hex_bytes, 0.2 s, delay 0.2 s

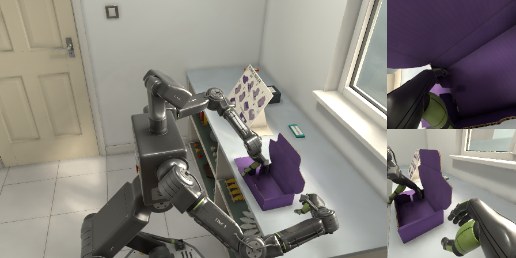R 446 1037 964, -38 79 48, 59 -19 78, 38, tips 15 20 124, 21 74 125, 4 74 125, -12 75 122, -28 76 110. L 307 1112 1242, -30 95 2, -84 -26 -48, 96, tips 15 23 117, 25 -116 118, 4 -117 119, -12 -117 116, -28 -113 96. Base. Camera 1905, 1 56 83, 100 -1 0

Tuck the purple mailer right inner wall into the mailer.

7CF8E97C96AF95AA44999800800800800800800800800800800800800800800800800800800800800800000800800800800800800800800800800800800800800800800800800
